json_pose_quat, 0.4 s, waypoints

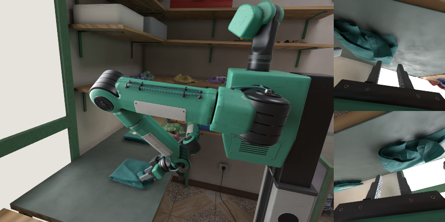R 443 -93 870, 84 1 -54, 6 99 11, 37. L 446 60 876, 75 -12 -66, 5 99 -12, 38. Base. Camera 178 726 1387, 25 -93 -28, -96 -28 5
{"right": {"position": [0.443, -0.093, 0.870], "rotation": [0.477, 0.054, 0.877, 0.034], "gripper": 0.037}, "left": {"position": [0.446, 0.060, 0.876], "rotation": [0.409, -0.004, 0.910, -0.066], "gripper": 0.038}, "base": [0.000, 0.000, 0.000]}

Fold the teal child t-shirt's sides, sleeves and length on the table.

{"right": {"position": [0.429, -0.097, 0.873], "rotation": [0.465, 0.055, 0.883, 0.034], "gripper": 0.040}, "left": {"position": [0.432, 0.065, 0.879], "rotation": [0.396, -0.003, 0.916, -0.070]}}
